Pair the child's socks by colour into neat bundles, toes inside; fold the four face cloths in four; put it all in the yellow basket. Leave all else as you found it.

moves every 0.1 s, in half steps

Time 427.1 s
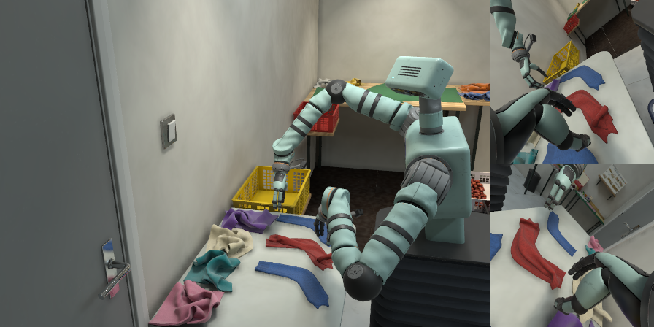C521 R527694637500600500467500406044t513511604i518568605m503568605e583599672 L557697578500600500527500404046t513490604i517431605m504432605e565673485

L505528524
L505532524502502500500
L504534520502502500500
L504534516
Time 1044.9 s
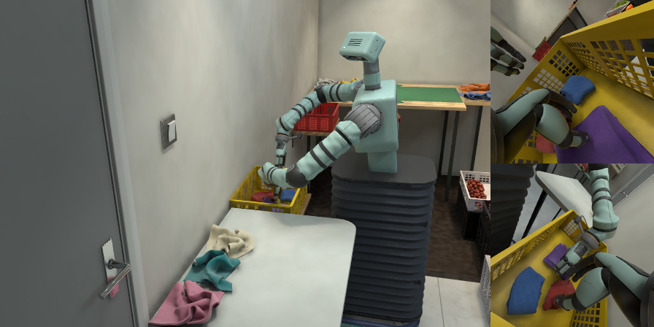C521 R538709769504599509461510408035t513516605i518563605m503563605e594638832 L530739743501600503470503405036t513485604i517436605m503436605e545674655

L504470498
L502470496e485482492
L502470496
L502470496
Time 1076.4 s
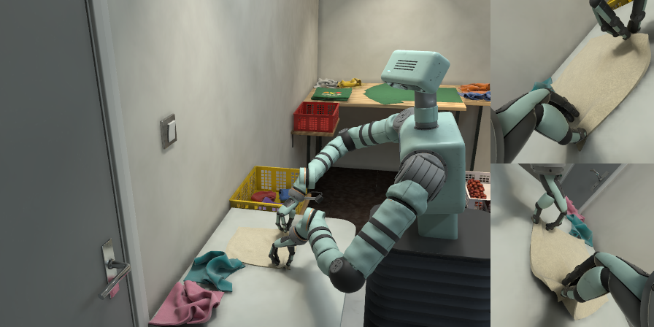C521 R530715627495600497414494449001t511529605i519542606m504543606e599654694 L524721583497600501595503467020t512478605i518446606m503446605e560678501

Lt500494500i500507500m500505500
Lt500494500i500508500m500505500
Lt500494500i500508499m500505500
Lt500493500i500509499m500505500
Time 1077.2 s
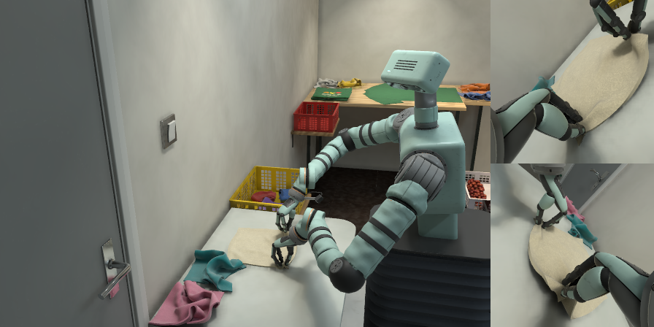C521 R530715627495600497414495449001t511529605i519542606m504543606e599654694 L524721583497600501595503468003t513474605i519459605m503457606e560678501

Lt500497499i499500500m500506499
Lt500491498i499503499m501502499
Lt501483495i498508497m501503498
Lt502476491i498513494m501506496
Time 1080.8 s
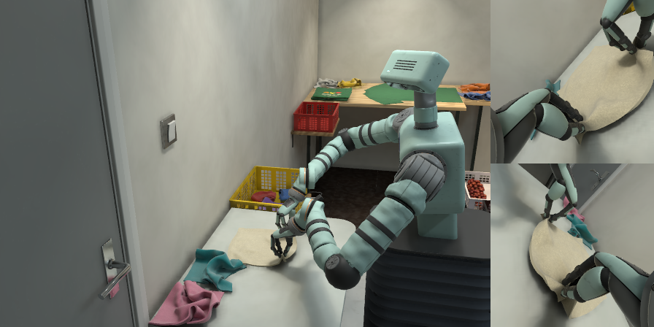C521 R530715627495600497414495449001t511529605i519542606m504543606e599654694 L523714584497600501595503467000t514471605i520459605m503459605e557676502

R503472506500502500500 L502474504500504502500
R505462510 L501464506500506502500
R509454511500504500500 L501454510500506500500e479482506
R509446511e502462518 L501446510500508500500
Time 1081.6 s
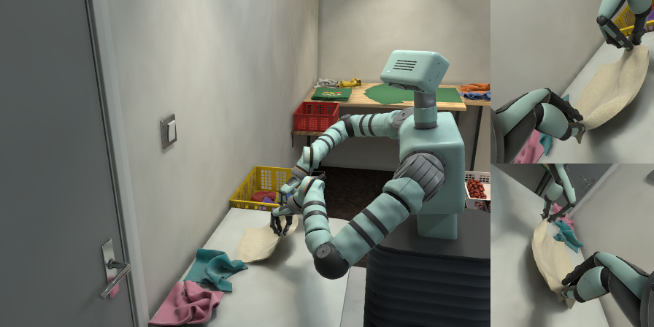C521 R533694631494600498412494453001t511529605i519542606m504543606e601640701 L523694588496600502590505458000t514471605i520459605m503459605e550669505

R513442507500504498500 L505442506500508502500
R515442504500504500500 L506444503500508502500
R518442502500504502500 L510442503500506500500
R522442502500504500500 L514442501500506500500
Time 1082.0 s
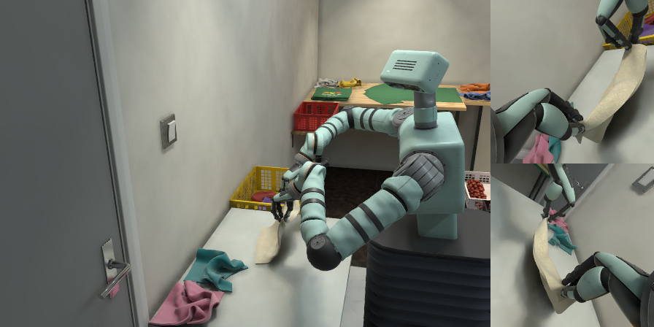C521 R536682633494600498410494456001t511529605i519542606m504543606e603632704 L524682589495600502588506453000t514471605i520459605m503459605e545664506

R524442499500504500500 L518442498500506500500
R526442497500504500500 L522444498500506500500
R528444497498504500500 L524444495500506502500
R528448495498504500500 L524448495500506500500
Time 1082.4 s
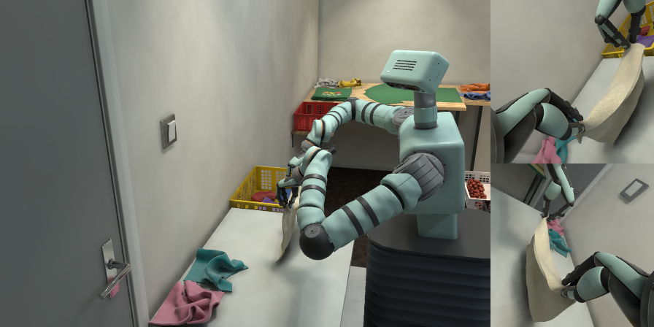C521 R541669633494600497409493459001t511529605i519542606m504543606e606624706 L528669589494600503585507448000t514471605i520459605m503459605e541656507

R525454493 L524454495500506500500
R522464496500502500500 L519462494
R516472496 L514472495500502500500
R510482497 L508484497
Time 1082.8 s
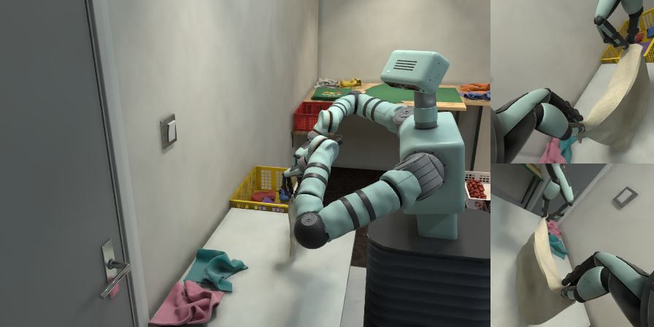C521 R546661632493600497408493461001t511529605i519542606m504543606e607618707 L532661588494600503584507446000t514471605i520459605m503459605e538649507

L504492500
hold
hold
hold
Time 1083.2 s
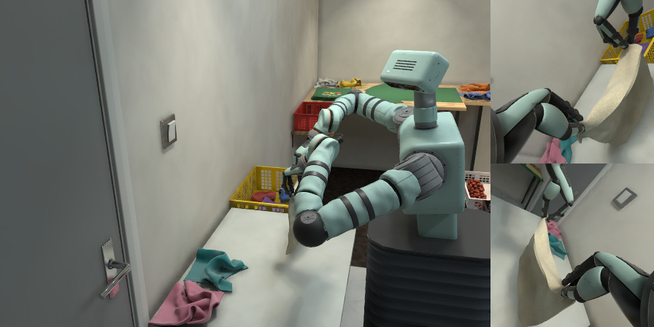C521 R546661632493600497408493461001t511529605i519542606m504543606e608618707 L532661588494600503584507446000t514471605i520459605m503459605e537648507

hold
hold
hold
hold
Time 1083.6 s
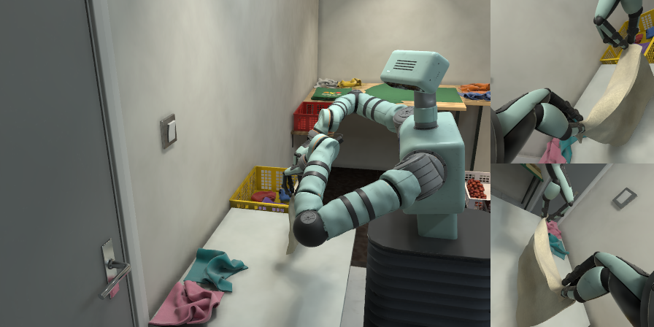C521 R546661632494600497408493461001t511529605i519542606m504543606e608618707 L532661588494600503584507446000t514471605i520459605m503459605e537648507

hold
hold
hold
hold
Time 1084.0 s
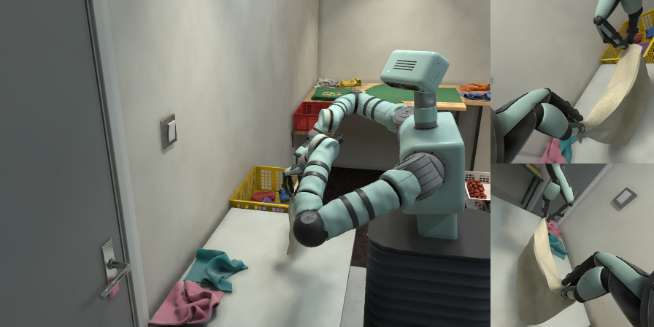C521 R546661632494600497408493461001t511529605i519542606m504543606e608618707 L532661588494600503584507446000t514471605i520459605m503459605e537648507

hold
hold
hold
hold
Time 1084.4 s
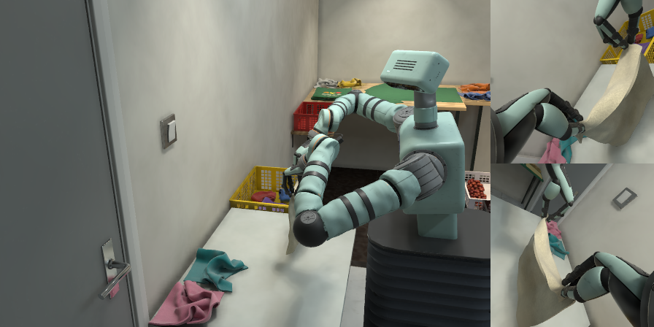C521 R546661632494600497408493461001t511529605i519542606m504543606e608618707 L532661588494600503584507446000t514471605i520459605m503459605e537648507

R502508502 L502506500
R500518502 L500518500
R492526503 L492526501
R486530505 L486530503
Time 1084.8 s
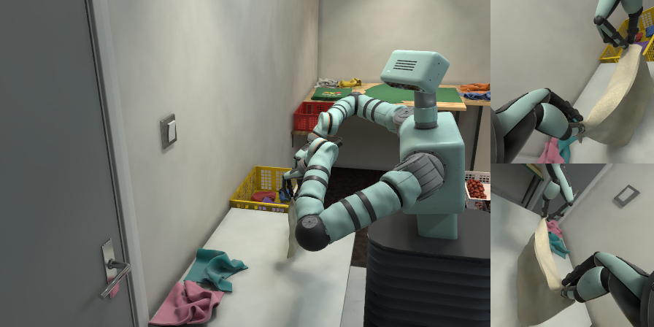C521 R545665632494600497408493461001t511529605i519542606m504543606e607621707 L532665588494600503584507446000t514471605i520459605m503459605e539652507

R481534506 L479534506
R473536507 L475536509
R471536509 L471536507e520540502
R471534509 L469534507
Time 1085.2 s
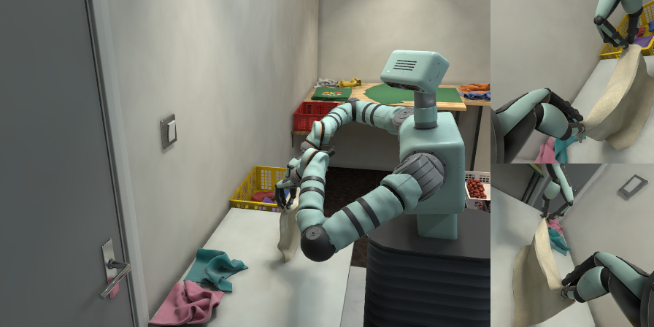C521 R539674634494600497408493461001t511529605i519542605m504543606e606627706 L525673590494600503584506446000t514471605i520459605m503459605e543660507

R469532509 L469532509502500502500
R467532510 L467532510
R467532510 L467532510
R467532510 L467532510
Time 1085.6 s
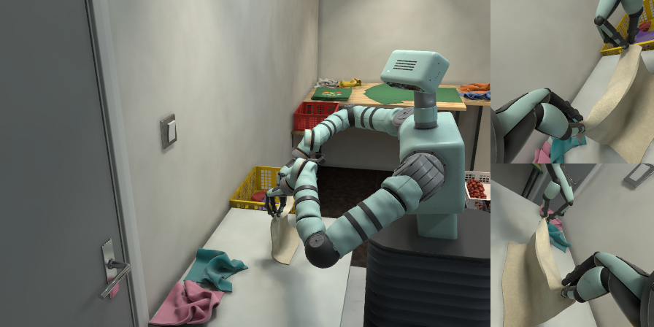C521 R531682637494600497408493461001t511529605i519542605m504543606e603632704 L518681592494600503584507446000t514471605i520459605m503459605e545664508

R469532509 L469532509
R469532509 L469532509
R469532509 L469532509
R469532509 L469532509
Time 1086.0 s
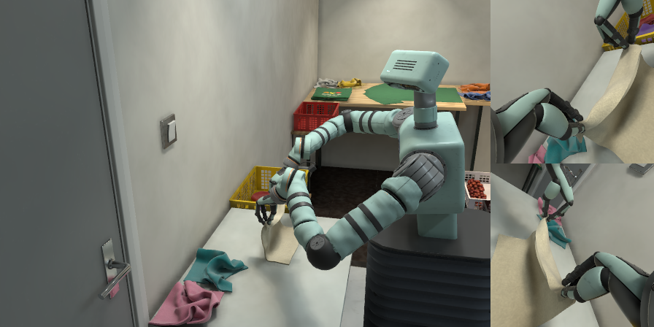C521 R524690639494600497408493461001t511529605i519542605m504543606e600637701 L510690595494600503584507445000t514471605i520459605m503459605e546667510

R469532509 L469532509
R469532509 L469532509
R471530507 L471530509
R475526507 L475526507
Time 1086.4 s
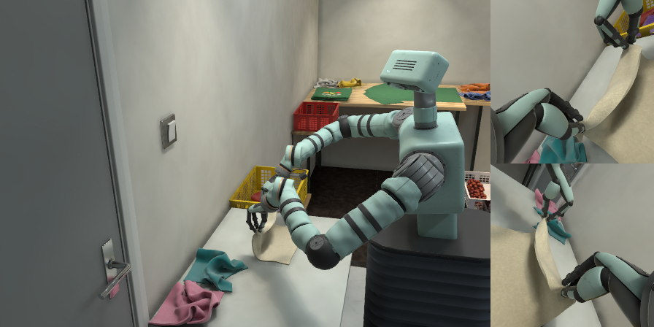C521 R516698641494600497408493461001t511529605i519542605m504543606e597642698 L503698597494600503584507446000t514471605i520459605m503459605e547668513

R481520506e487508487 L481518506
R488514503e489504489 L486512503
R494506503 L494506501
hold
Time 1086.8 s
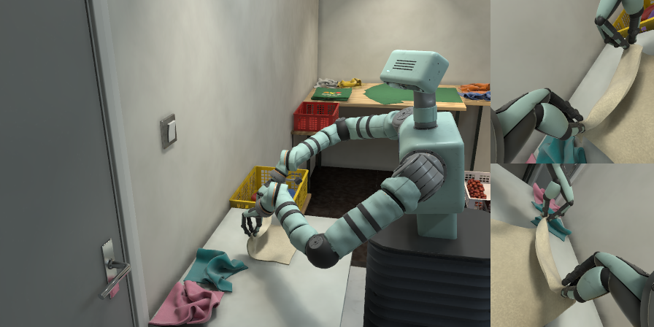C521 R513702642494600497408493461001t511529605i519542605m504543606e595643696 L499701598494600503584507446000t514471605i520459605m503459605e547669514

hold
hold
hold
R510496497502500500500 L510498497500498500500
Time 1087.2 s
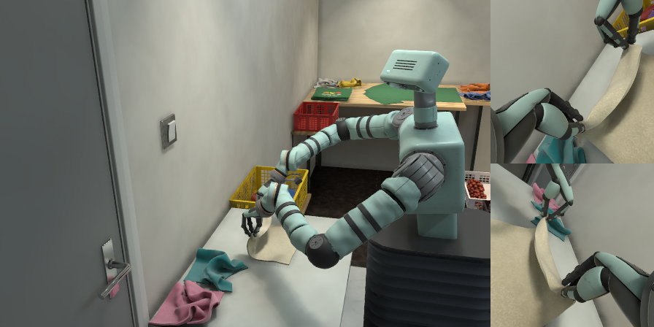C521 R513702642494600497408493461001t511529605i519542605m504543606e595643696 L499701598494600504584507446000t514471605i520459605m503459605e547669514

R518496496 L517500494500496498500
R524498495502498498500 L525504493498496496500
R527500493502496496500 L529508491498494496500
R531502493502496496500 L531510491498492498500
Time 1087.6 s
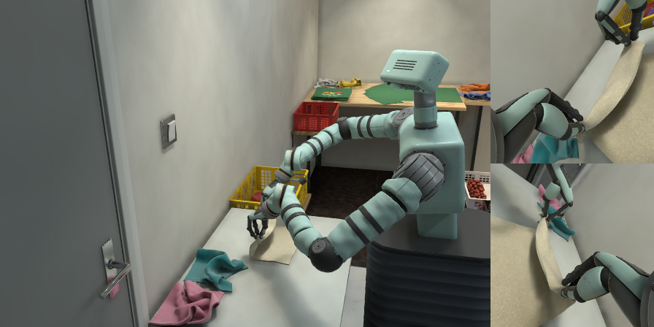C521 R518702641495600498409495459001t511529605i519542605m504543606e597643697 L505703596496600502586505449000t514471605i520459605m503459605e549671513

R533506492500496498500 L531512491498490498500
R533512492500496498500 L531514491500490498500
R533518492500496498500 L529516491500492498500
R531522491500496500500 L527520491500492500500
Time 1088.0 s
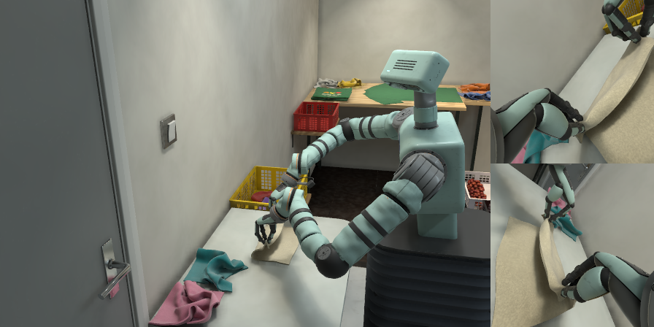C521 R525706640496600498410496456001t511529605i519542605m504543606e600644699 L511707594497600502589504456000t514471605i520459605m503459605e553675512

R529524491500494500500 L525522491500492500500
R529526493 L523522492500492500500
R529526493500498500500 L523522493500492500500
R527526493500498500500 L521522494500494500500
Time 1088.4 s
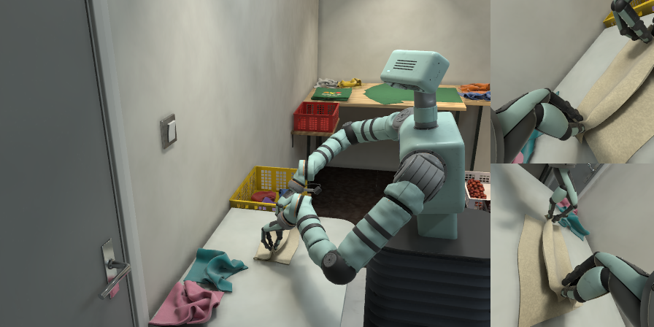C521 R531712638497600498411496454001t511529605i519542605m504543606e604649700 L516713593497600502592504461000t514471605i520459605m503459605e557679511

R523528493 L519524494498494500500
R519528494 L515524494
R515524494 L512522497500498500500
R514520497 L510518497
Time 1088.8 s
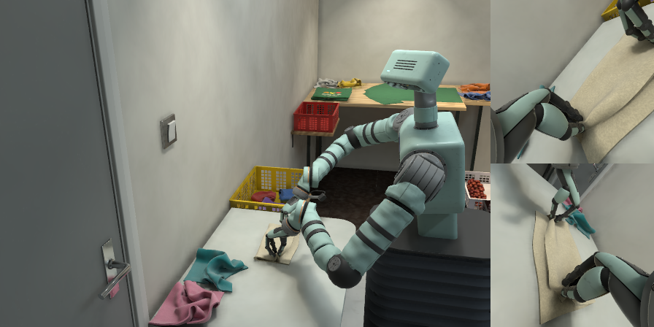C521 R535719637497600498411496454001t511529605i519542606m504543606e607653699 L519719592497600501593504463000t514471605i520459605m503459605e560682511

R510514497 L508512497500498500500e500500496
R506506497 L506506497
hold
hold
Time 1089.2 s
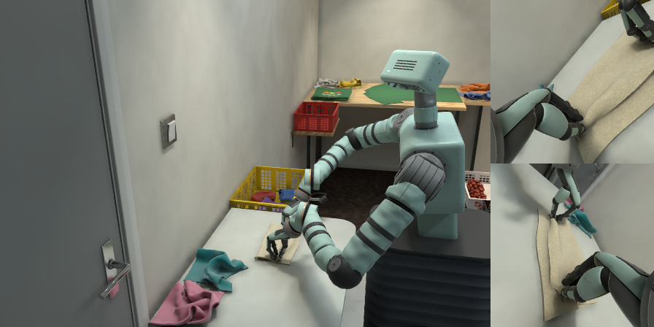C521 R536720637497600498411496454001t511529605i519542606m504543606e607655699 L520720592496600501593504464000t514471605i520459605m503459605e561682510

R502490500 L500492498
R502482500 L500484498
R502476500 L502478498
R502474500 L502474498
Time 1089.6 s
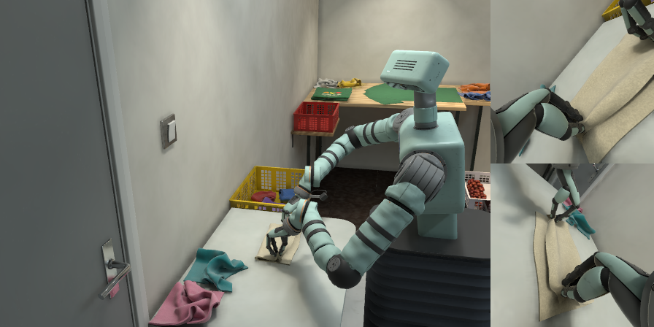C521 R536717637497600498411496454001t511529605i519542605m504543606e607653700 L520717592497600501593503464000t514471605i520459605m503459605e560682510

R502476500 L502478500
R502482500 L504484500
R510492497 L510492497
R520500496 L517500494
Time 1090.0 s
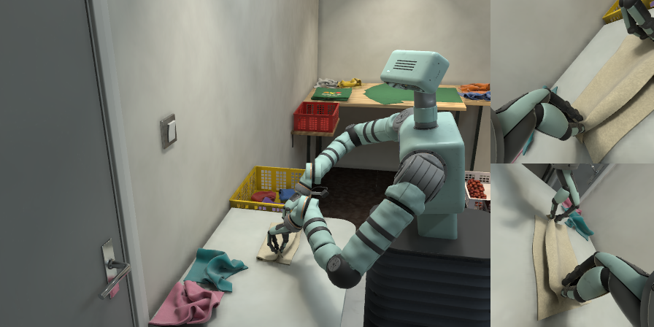C521 R538714637497600498411496454001t511529605i519542605m504543606e608651701 L521715591497600501593503464000t514471605i520459605m503459605e560682510

R520506496 L517506494
R514512495 L514510495
R510516495 L510514497
R506518497 L506516497
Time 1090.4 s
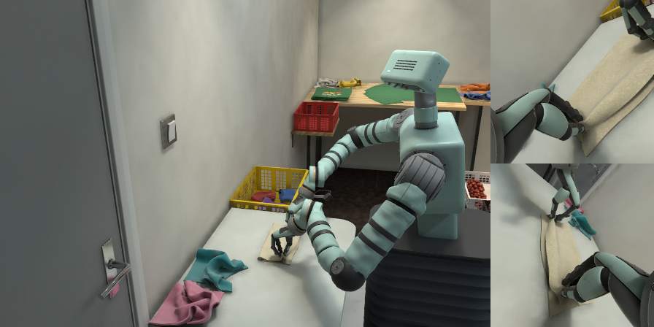C521 R540718636497600498411496454001t511529605i519542605m504543606e610654701 L524718591497600501593503464000t514471605i520459605m503459605e562683509

R504516500 L504514498
R504512500 L504512498
hold
R502500498
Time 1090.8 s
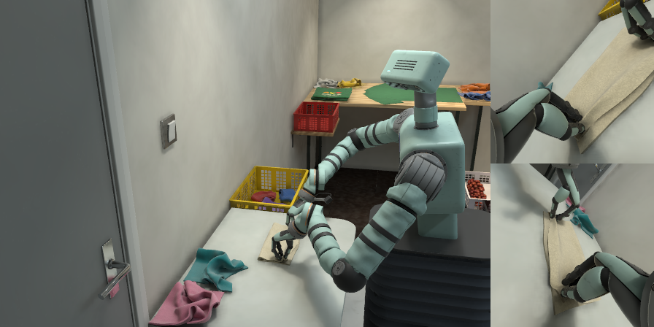C521 R540720636497600498411496454001t511529605i519542606m504543606e610656700 L524720590497600501593503464000t514471605i520459605m503459605e563684509

L500498500
hold
Lt501477491i496513494
R502498500t503516494i498493497m500498497 L504498498t501485494i498506497m501500498
R504498502t502499498i499509500m500510499 L506498497t500501498i499492500m500487500
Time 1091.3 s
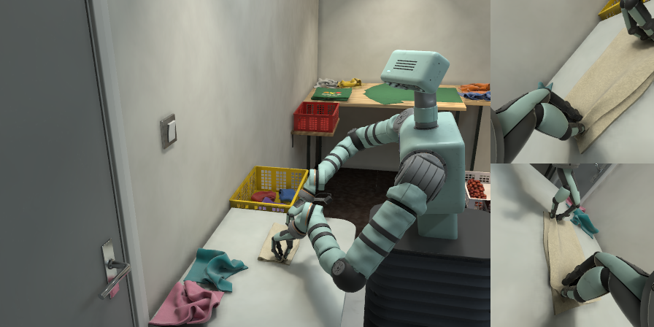C521 R540720636497600498411496454001t511530605i519542606m504544606e610656700 L524720590497600501593503464000t514471605i520458605m503458605e563684509

R506498503t502487499i500519501m500518500 L506498497t499512500i499480501m500483501
R506498503t502484500i500520500m500516500 L506498497t499515500i499480500m500483500
R506498501t501484500i499518498m500512499 L506498497i498484499m500487500
R506498501i499512497m500506499 L506498497t500508500i499493499m500492500
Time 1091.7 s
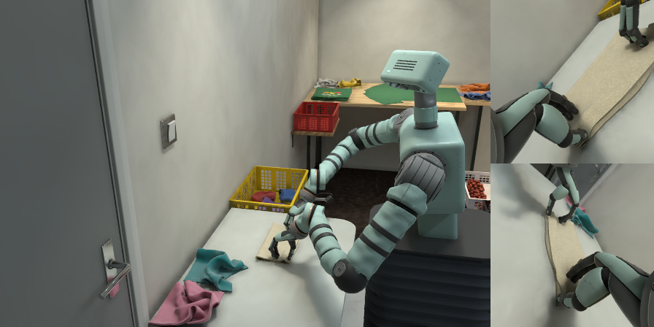C521 R541720637497600498412496454033t513516604i518562606m503561605e611656701 L525720590497600501593503464031t513483604i518439605m503439605e564684508

R506498501t500498500m500502500 L508498497t500505500i499498500m500497500
R506498501t500501500i500499500 L508498497
R506496501i500496502 L506498497t500501500
R506496501t500502500i500495501 L506498497t500498500
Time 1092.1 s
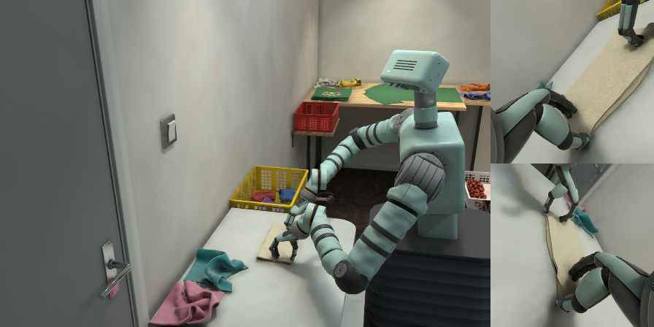C521 R542720638497600498411496454038t513514604i517566604m503564605e612655701 L526720590496600501593504464038t513487604i518436605m503436605e565685508

R506498501t500507500m500498500 L508496497t500493500i500503500m500501500
R506498499t501514498i500493499m500495499 Lt501486498i500508499m500504500
Rt501520495i500489498m500493498 L504498500t501480495i500513497m500507498
Rt501513497i500492499m500494499 Lt501487497i500509498m500506499
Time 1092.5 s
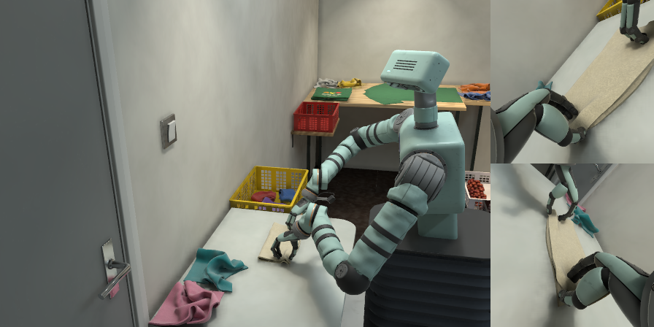C521 R543720638497600498411496454019t514527602i517558604m503559604e613655702 L527720589496600501593504464019t513474603i518444604m503440604e565685508

R502496500t500503500i500497500 Lt500496500i500504500
Rt499497502m500498501 Lt500503502i500499501m500501501
Rt499495502i500501501 Lt499504502m500501501
hold
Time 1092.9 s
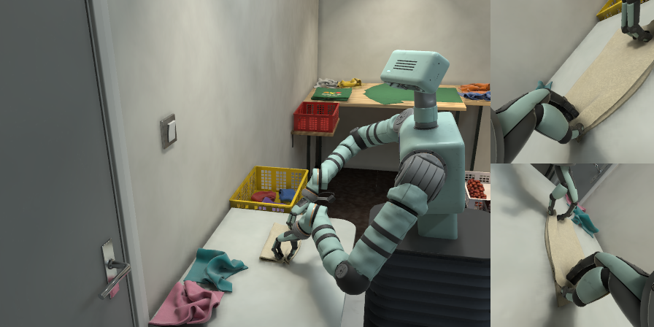C521 R543720638497600498411496454014t513529603i517556604m503556605e613655702 L527720590497600501593503464014t513472603i518447604m503444605e565685508

Rt500497501m500499500 Lt500503501
Rt500498501i500501500 Li500499501
Rt500498501 Lt500502501
Lt500502500
R502490500t500499500 L502488498m500501500
R504478500t500499500 L504476496t500501500e492492497
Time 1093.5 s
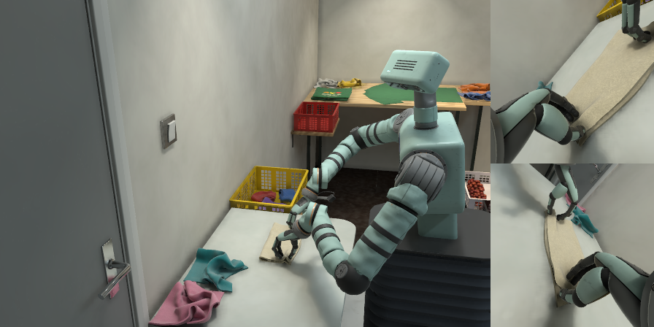C521 R544719638497600498411496454018t513526604i517557605m503555605e613655702 L527719589497600501593503464018t513475604i518446605m503444605e565685508

R504472502500498500500t500496501i500500501m500502501 L503472494500504500500
R504472502500494500500t500491501i500505501m500507501 L504474496502510500500t500505500i500495500m500496500
R504478502500490500500t500491500i500506500m500508500 L499478494502516502500t500509500i500491500m500492500
R500484504500486502500 L495482494500524502500
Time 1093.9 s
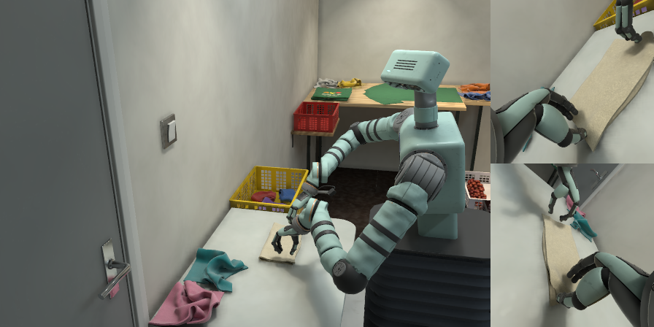C521 R544714639496600498414496449032t513517605i517562605m503562605e613650704 L527714588496600502589504455029t513481604i518439605m503439605e563682505

R496486504500484502500 L491486495500528500500
R492486505498482500500m500501500 L491488495502530500500
R493490507498482500500e482466504 L489488495502530502500
R492490505498484502500e482468502 L487490495502530502500
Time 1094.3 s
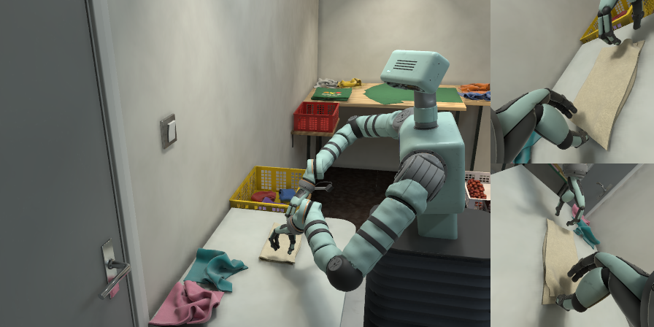C521 R542712640496600496422494438035t513516604i517563605m503563605e610644705 L525712588496600503576505436035t513484604i518437605m503437605e558675499

R492492505500484500500e484474500 L490492497502530500500
R493492507500484500500e484476498 L490492497502530500500
R493492507498484500500 L490494497502530502500
R490494505498484502500 L488494497502530502500
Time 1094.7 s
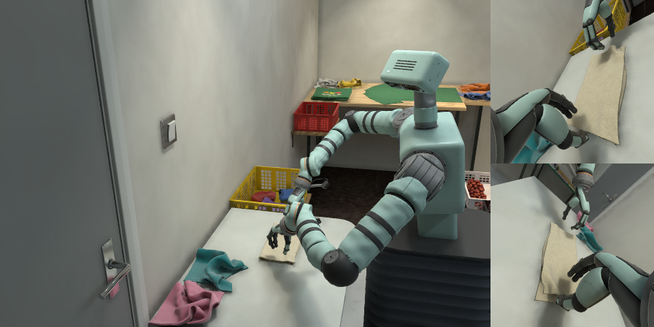C521 R540711642496600495431493428035t513516604i517563605m503563605e607638705 L522711587496600505559506420035t513484604i518437605m503437605e554669495

R490496505500484502500 L490496499500528500500
R492496505500484500500 L492496501500528500500
R494496505498484500500e489494495 L494496501502530500500
R496496504498484502500 L496496500502530502500
